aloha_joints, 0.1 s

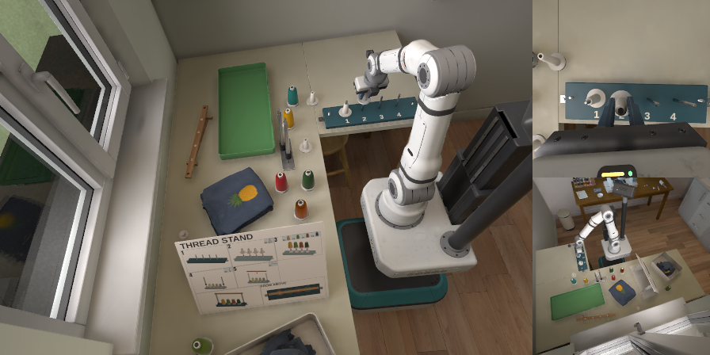R joints 84 4 129 0 29 0, 104 -429 904, 3 -31 -95, -99 -10 0, 21. Torso joints 374. Base. Camera 439 497 1907, 6 -52 -85, -99 7 -11
[1.469, 0.071, 2.250, -0.001, 0.506, 0.000, 0.19, 0.374, 0.000, 0.000, 0.000]

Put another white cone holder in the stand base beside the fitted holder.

[1.469, 0.118, 2.284, 0.000, 0.423, -0.002, 0.15, 0.374, 0.000, 0.000, 0.000]
